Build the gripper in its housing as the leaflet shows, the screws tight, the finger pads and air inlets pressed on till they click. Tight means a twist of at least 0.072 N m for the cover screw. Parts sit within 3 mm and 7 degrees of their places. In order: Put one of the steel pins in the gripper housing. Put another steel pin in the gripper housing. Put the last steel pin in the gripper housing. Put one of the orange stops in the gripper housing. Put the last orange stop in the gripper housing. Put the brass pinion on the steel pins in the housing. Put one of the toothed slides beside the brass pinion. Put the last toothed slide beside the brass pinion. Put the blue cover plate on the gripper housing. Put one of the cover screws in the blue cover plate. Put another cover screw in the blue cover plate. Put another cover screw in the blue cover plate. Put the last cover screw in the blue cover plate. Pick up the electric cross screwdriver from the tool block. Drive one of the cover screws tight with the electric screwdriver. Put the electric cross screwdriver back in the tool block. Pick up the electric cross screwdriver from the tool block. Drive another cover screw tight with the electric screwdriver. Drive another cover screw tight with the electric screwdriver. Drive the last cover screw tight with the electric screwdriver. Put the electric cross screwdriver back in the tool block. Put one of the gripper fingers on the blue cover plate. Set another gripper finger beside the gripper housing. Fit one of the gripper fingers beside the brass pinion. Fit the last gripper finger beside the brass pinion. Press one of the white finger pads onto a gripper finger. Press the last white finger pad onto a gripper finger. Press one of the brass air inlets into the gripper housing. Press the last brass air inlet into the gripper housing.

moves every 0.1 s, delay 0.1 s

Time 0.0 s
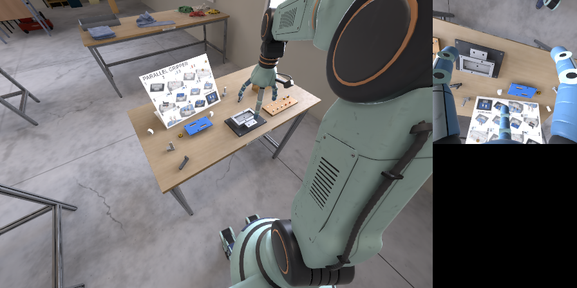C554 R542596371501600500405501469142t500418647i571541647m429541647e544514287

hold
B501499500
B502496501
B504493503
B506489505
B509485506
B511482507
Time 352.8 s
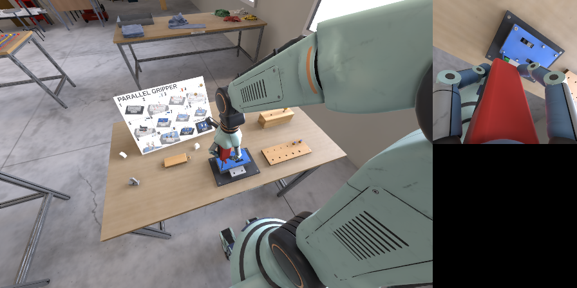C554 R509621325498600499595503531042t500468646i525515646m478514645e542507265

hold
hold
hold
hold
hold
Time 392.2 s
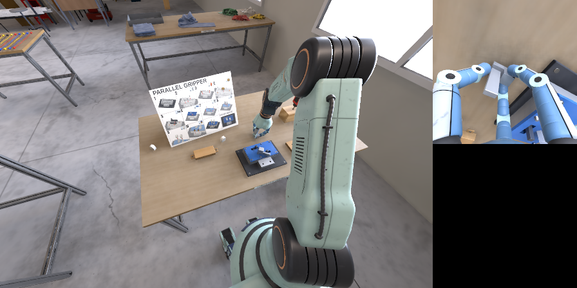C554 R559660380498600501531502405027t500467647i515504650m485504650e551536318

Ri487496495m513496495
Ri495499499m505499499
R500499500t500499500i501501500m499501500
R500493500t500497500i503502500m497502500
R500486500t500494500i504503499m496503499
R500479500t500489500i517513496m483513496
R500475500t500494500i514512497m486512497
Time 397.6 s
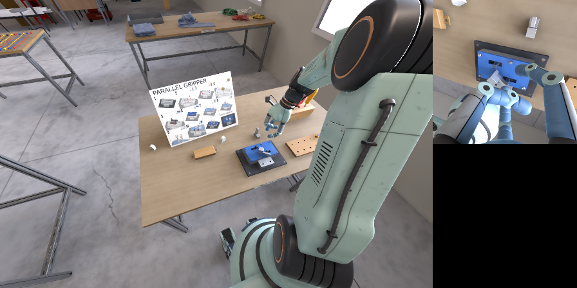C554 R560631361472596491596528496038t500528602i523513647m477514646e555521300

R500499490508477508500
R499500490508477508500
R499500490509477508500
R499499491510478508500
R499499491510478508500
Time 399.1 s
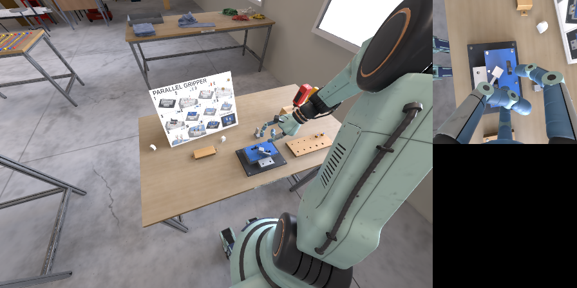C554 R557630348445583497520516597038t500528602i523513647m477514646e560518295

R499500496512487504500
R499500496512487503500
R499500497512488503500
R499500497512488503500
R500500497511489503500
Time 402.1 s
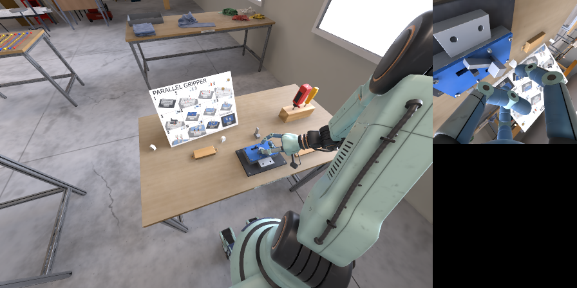C554 R556640343428564526439424521038t500528602i523513647m477514646e572523299

R501505501
R502511501
R502513501
R501514501
R501511501
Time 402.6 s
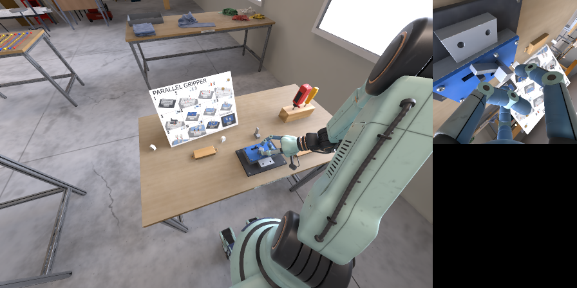C554 R556645344428564525439423521038t500528602i523513647m477514646e574527302

R500508500
hold
hold
hold
Ri495498501m504497501
hold
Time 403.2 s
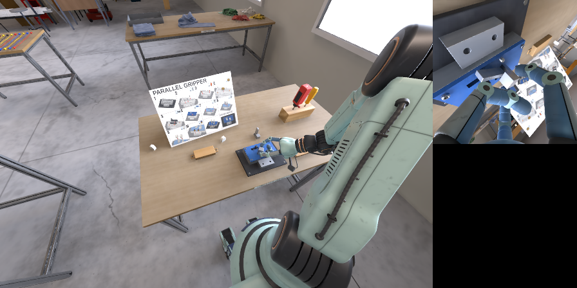C554 R557647344428564526439424522038t500528602i523513647m477513646e575528304

Ri495497501m504497501
Ri495497501m505497501
Ri495497501m505497501
Ri494497500m505497501
Ri493496499m506497500
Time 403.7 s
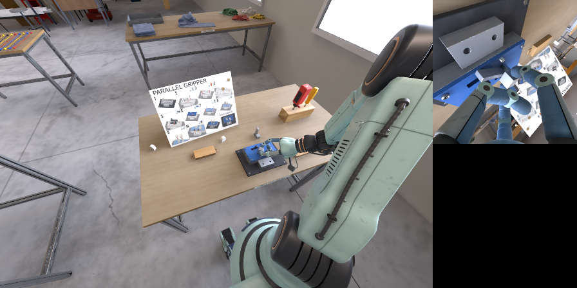C554 R557647344428564526439424522029t500528602i517510649m483510649e575528304

Ri492495497m507497499
Rm508497498
hold
Ri492497497
Ri492498497
hold
R500498500
R500496500
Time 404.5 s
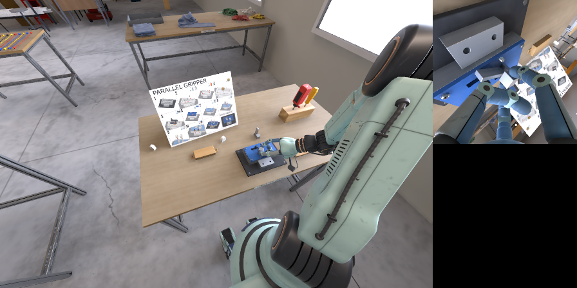C554 R557647344428564526439424522026t500528602i516507649m484508650e575528303

hold
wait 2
Ri492498498m508498497
Ri489497496m512496495
hold
Rm512497495
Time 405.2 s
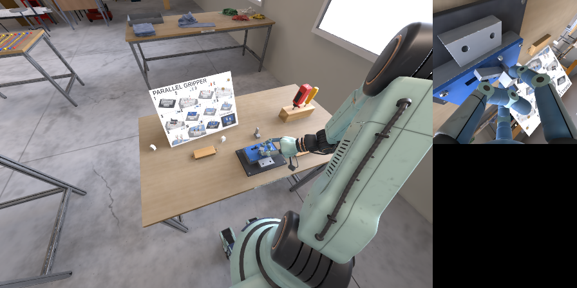C554 R557646344428564526439424522026t500528602i515506649m484507650e575527303

Rm511499496
hold
hold
hold
hold
R500496500
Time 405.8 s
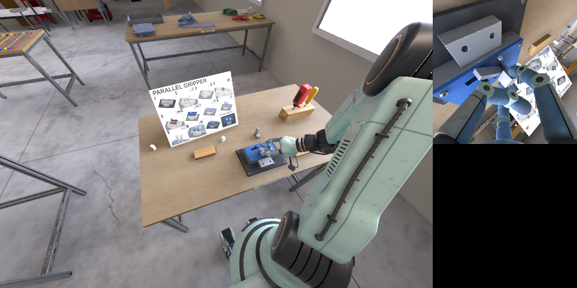C554 R557646344428564526439424522025t500528602i515506649m484506649e575527303

R500491500
R500490500
R500491500
hold
R500498500
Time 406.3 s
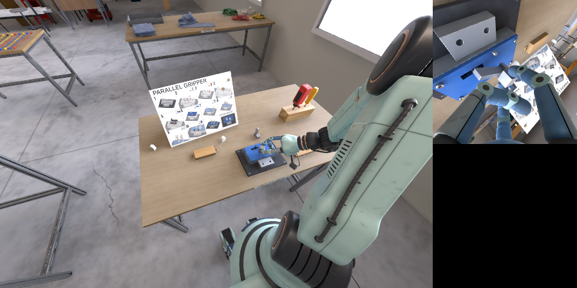C554 R557642344428565526439424522025t500528602i515506649m484506649e573525300

hold
hold
R499493500
R498484499498499501500
R492475498494496501500
R487472497490492500500
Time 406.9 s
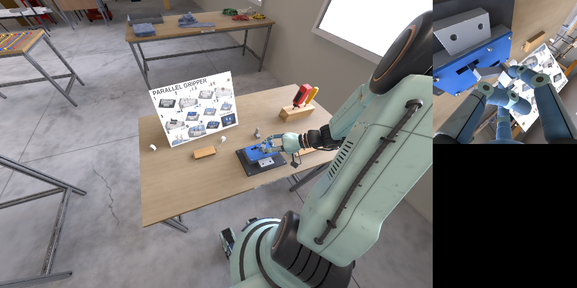C554 R556637344427565523440424523025t500528602i515506649m484506649e569521297

R484476496487491499500
R484484496485490499500
R486491495485490498500
R488495495485490496500
R489497495485490494500
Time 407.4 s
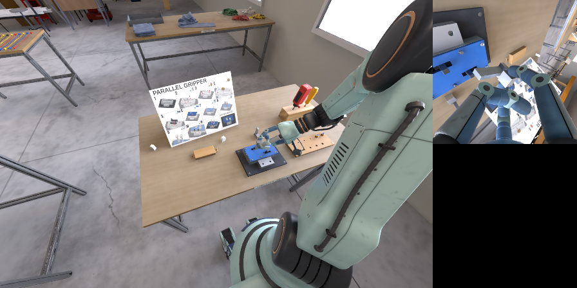C554 R548628341428569496433432530025t500528602i515506649m484506649e563519295

R491499496485491492500
R493501498486491491500
R494503499487491490500
R495504500489492488500
R497503501491493487500
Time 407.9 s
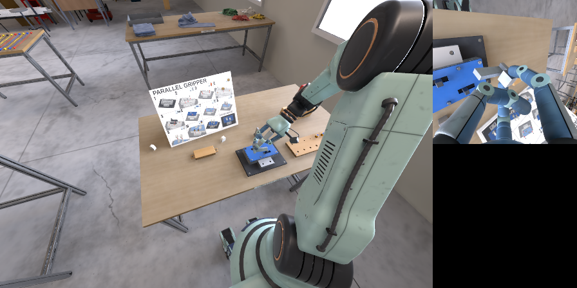C554 R544628338445574462417455533025t500528602i515506649m484506649e556523302

R498504502492494488500
R498505503492494487500
R499505505494494487500
R499505506495495487500
R499505507496495487500
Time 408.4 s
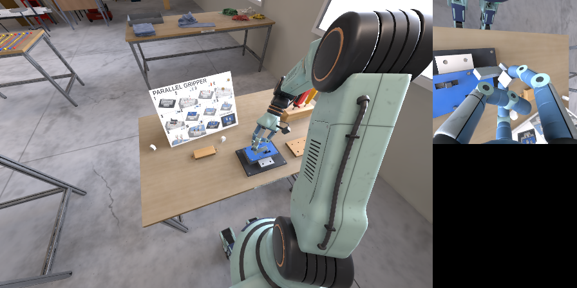C554 R544631339469578446405482527025t500528602i515506649m484506649e551526308

R499505508497495487500
R499505509499496486500
R499505510500496486500
R498505511500496486500
R497505513501496486500
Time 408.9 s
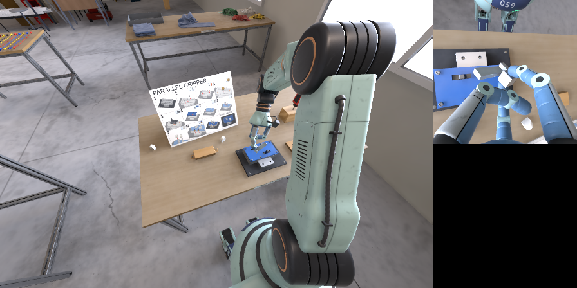C554 R545633344493581441402506520025t500528602i515506649m484506649e546530312

R497506514502496486500
R496507515503496485500
R495506517505497485500
R494507518506497485500
R493507519507496484500
